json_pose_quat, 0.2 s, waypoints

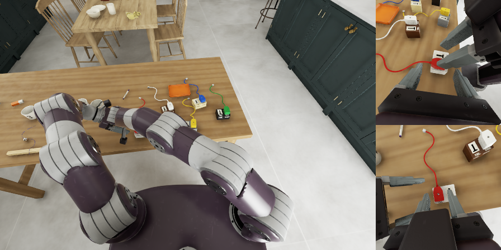R 474 264 102, 47 4 -88, 9 -100 0, 45. L 480 311 85, 8 -74 -67, -100 -10 -1, 76. Camera 14 4 765, 56 0 -83, 0 -100 0
{"right": {"position": [0.474, 0.264, 0.102], "rotation": [0.012, -0.969, -0.041, -0.242], "gripper": 0.045}, "left": {"position": [0.480, 0.311, 0.085], "rotation": [0.271, 0.676, -0.614, 0.304], "gripper": 0.076}}

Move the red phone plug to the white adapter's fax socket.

{"right": {"position": [0.470, 0.267, 0.101], "rotation": [0.015, -0.969, -0.038, -0.242]}, "left": {"position": [0.477, 0.314, 0.084], "rotation": [0.273, 0.673, -0.618, 0.302]}}
